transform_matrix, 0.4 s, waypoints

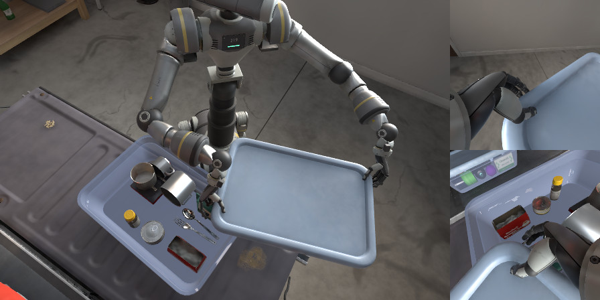R 650 -192 153, 70 24 -67, -10 -90 -43, 54, tips 12 6 104, 20 74 105, 5 71 105, -9 34 52, -18 33 48. L 663 434 151, 27 -72 -64, -69 -61 40, 27, tips 15 -20 104, 19 -63 105, 2 -58 106, -10 -53 102, -23 -55 92. Camera 980 -289 1132, -50 17 -85, 25 97 5
right matrix: 0.708 -0.104 0.699 0.650 -0.373 -0.895 0.244 -0.192 0.600 -0.434 -0.672 0.153; gripper: 0.054; thumb: 0.012 0.006 0.104; index: 0.020 0.074 0.105; middle: 0.005 0.071 0.105; ring: -0.009 0.034 0.052; little: -0.018 0.033 0.048
left matrix: 0.673 -0.690 0.267 0.663 -0.336 -0.607 -0.721 0.434 0.659 0.395 -0.640 0.151; gripper: 0.027; thumb: 0.015 -0.020 0.104; index: 0.019 -0.063 0.105; middle: 0.002 -0.058 0.106; ring: -0.010 -0.053 0.102; little: -0.023 -0.055 0.092

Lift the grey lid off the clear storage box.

right matrix: 0.708 -0.104 0.699 0.648 -0.373 -0.895 0.245 -0.195 0.600 -0.434 -0.672 0.175; gripper: 0.053; thumb: 0.012 0.007 0.104; index: 0.020 0.072 0.105; middle: 0.005 0.072 0.105; ring: -0.009 0.033 0.057; little: -0.017 0.032 0.050
left matrix: 0.660 -0.705 0.259 0.663 -0.352 -0.595 -0.723 0.434 0.664 0.385 -0.641 0.151; gripper: 0.012; thumb: 0.008 -0.057 0.086; index: 0.017 -0.032 0.094; middle: 0.005 -0.043 0.099; little: -0.023 -0.054 0.092
